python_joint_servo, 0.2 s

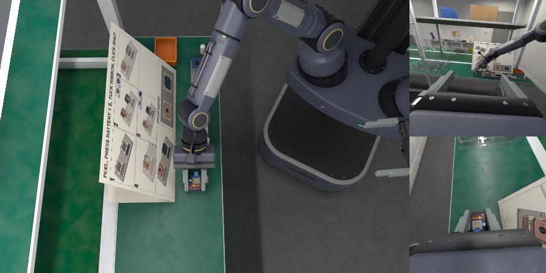R joints 29 35 14 87 11 27 116, 620 -318 33, 57 31 -76, 48 -88 0, 36. L joints -8 -3 -6 139 101 50 35, 379 44 237, 52 -85 -7, -85 -52 -2, 110. Torso joints 344. Base. Camera 827 -190 1134, -30 -15 -94, -46 89 1
right.servo_j([0.513, 0.610, 0.250, 1.516, 0.198, 0.466, 2.031])
right.gripper.move(0.036)
left.servo_j([-0.132, -0.049, -0.096, 2.421, 1.762, 0.872, 0.606])
left.gripper.move(0.110)
torso.move(0.344)
base.move(0.000, 0.000, 0.000)

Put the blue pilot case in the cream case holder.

right.servo_j([0.497, 0.533, 0.233, 1.520, 0.202, 0.536, 2.058])
right.gripper.move(0.030)
